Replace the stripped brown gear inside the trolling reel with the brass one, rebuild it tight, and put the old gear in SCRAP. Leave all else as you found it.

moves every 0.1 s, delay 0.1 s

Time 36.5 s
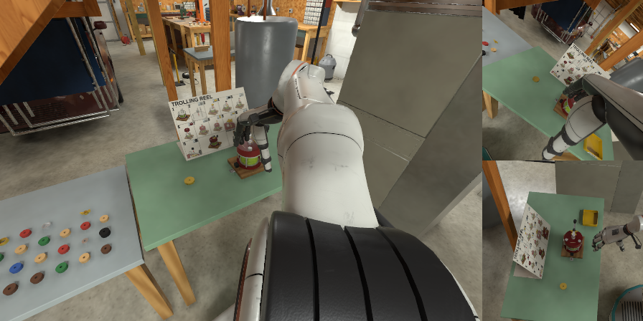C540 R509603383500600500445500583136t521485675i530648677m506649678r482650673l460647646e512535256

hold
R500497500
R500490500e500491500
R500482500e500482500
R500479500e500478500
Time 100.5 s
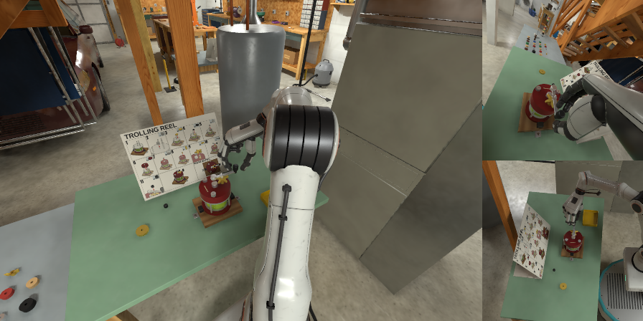C540 R495633401489599492401489500029t521541677i534591678m508592678r486557594l469555584e521544312

Rt500505500i500494500m500495500
Rt500505500i500494500m500495500
Rt500505500i500494500m501495500
Rt500501500m501495500
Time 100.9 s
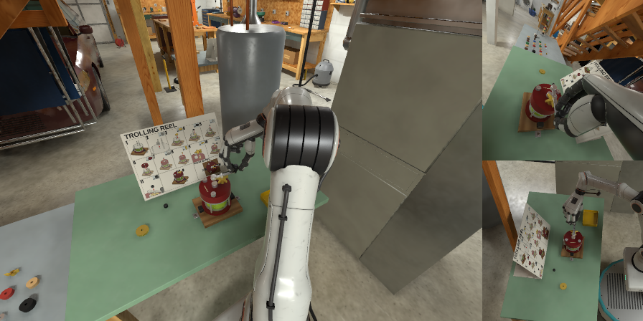C540 R495634401489599492401489500015t521548677i534583679m508585678r486557594l469555584e521544312

Rt500506498i499497499m500498499r500500499
Rt501514495i499494497m499496497r500500496l501501497
Rt502520493i498492496m499493496l501501496
Ri498491497r500500496
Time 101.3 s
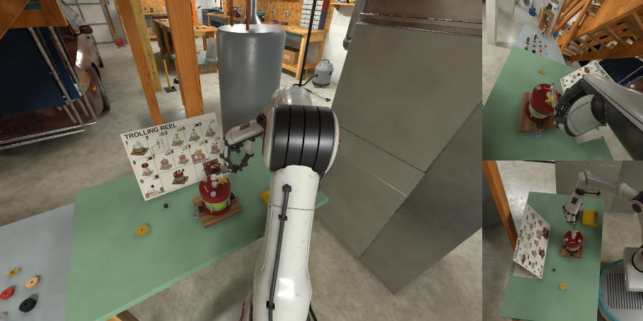C540 R495634401489599492401489500012t521549677i534582678m509584678r486557592l470555583e521544312

Ri498491497m500492496r500500496l501501496
Rr500501496
Rr500501496l501501497
Rr500501496l500501497
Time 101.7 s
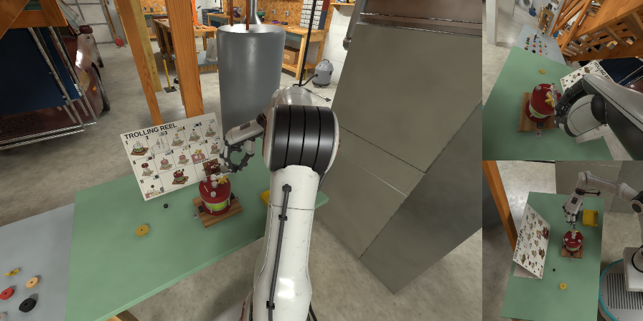C540 R495634401489599492401489500011t521550676i534581678m509584677r486557587l470557578e521544312

R499500498
Rr500501496l500501497
hold
hold
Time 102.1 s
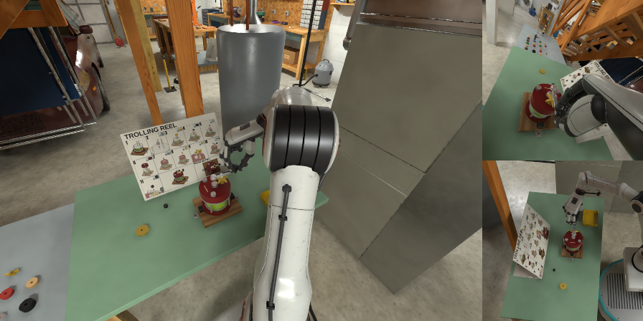C540 R495634400489599492401489500011t521550676i534581678m509583677r486558583l469558575e521544312

R498497497502500496500r499502498l500501499
R497494496504500493500
R496491496505500492500
R496491496505500493500
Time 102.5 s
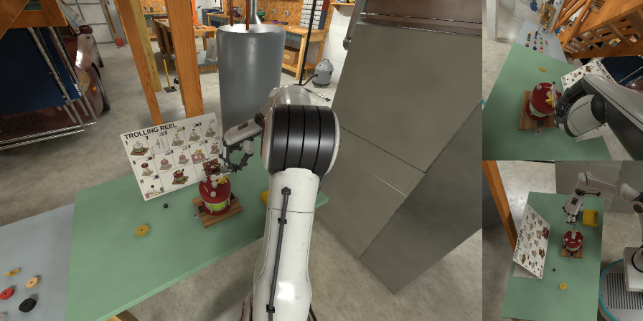C540 R495633400494600495400494500011t521550676i534581678m509583677r486560580l469560573e520542309

R498486497503500496500
R499481498
R500474499
R499470499
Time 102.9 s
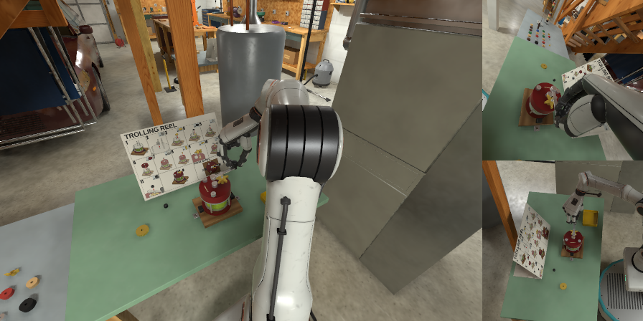C540 R494627400501600500400501500011t522550676i534581678m509584677r486560580l469560573e518540304

R494469494
R487472487500500500500
R476487477
R468503470
